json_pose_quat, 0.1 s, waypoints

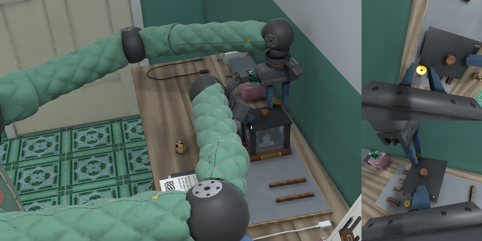R 801 217 917, 60 39 -70, 54 -84 0, 0. L 899 278 918, 0 1 -100, -100 -9 0, 33. Camera 517 -1003 1732, 6 84 -54, 99 -14 -9
{"right": {"position": [0.801, 0.217, 0.917], "rotation": [0.109, -0.885, -0.261, -0.369], "gripper": 0.000}, "left": {"position": [0.899, 0.278, 0.918], "rotation": [0.001, -0.739, 0.674, 0.002], "gripper": 0.033}}

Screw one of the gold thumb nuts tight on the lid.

{"right": {"position": [0.801, 0.217, 0.916], "rotation": [0.108, -0.885, -0.265, -0.366]}, "left": {"rotation": [0.001, -0.794, 0.607, 0.002]}}
